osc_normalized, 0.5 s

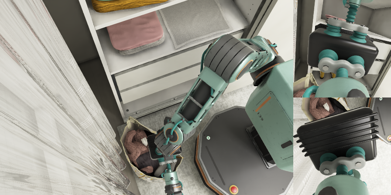R 486 -93 751, -2 -7 -100, -98 18 1, 0. L 487 -70 711, -18 -98 8, -98 18 -1, 0. Camera 598 89 1765, -11 -38 -92, -93 36 -3

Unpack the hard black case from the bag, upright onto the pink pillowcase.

[-0.007, 0.045, 0.002, -0.014, -0.012, 0.002, 1.00, -0.004, 0.041, 0.013, -0.017, -0.001, 0.000, 1.00]
